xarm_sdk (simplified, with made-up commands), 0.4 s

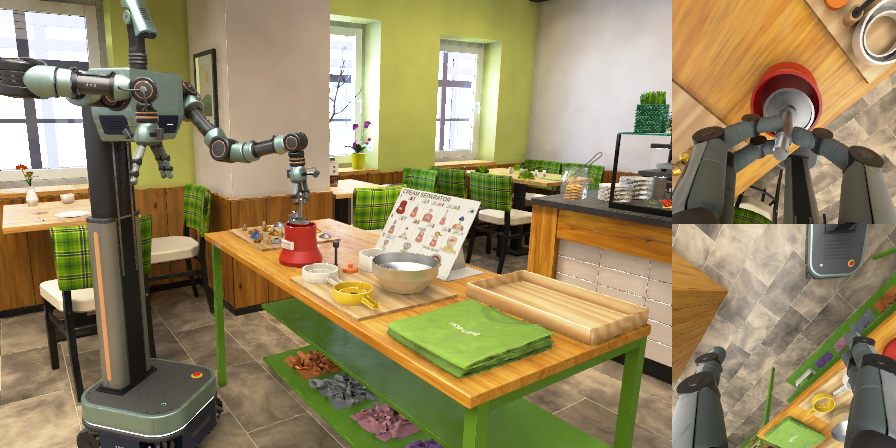R 393 -430 387, 0 0 -100, 0 100 0, 126, tips 0 -75 146, 12 74 147, -12 74 147. L 627 128 226, 4 4 -100, 0 -100 -4, 3, tips 0 15 130, 12 -9 132, -12 -3 129. Base. Camera 1304 -1660 562, -28 94 -21, 96 29 0
right.set_servo_cartesian([393.2, -430.4, 387.3, 179.9, -0.2, -180.0])
right.set_gripper_position(850)
right.move_thumb(0.0, -74.9, 145.6)
right.move_index(11.5, 73.6, 146.7)
right.move_middle(-11.5, 73.6, 146.7)
left.set_servo_cartesian([627.5, 128.1, 225.9, -177.5, -2.4, 0.1])
left.set_gripper_position(22)
left.move_thumb(0.0, 14.6, 129.9)
left.move_index(11.5, -9.0, 132.4)
left.move_middle(-11.5, -2.5, 129.3)
base.move(0.0, 0.0, 0.0)

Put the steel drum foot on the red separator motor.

right.set_servo_cartesian([392.2, -431.0, 387.4, 180.0, -0.1, -180.0])
left.set_servo_cartesian([626.4, 127.9, 200.9, -174.7, -5.2, -0.1])
left.set_gripper_position(0)
left.move_thumb(0.0, 5.8, 125.1)
left.move_index(11.5, 5.0, 122.4)
left.move_middle(-11.5, -2.4, 130.0)
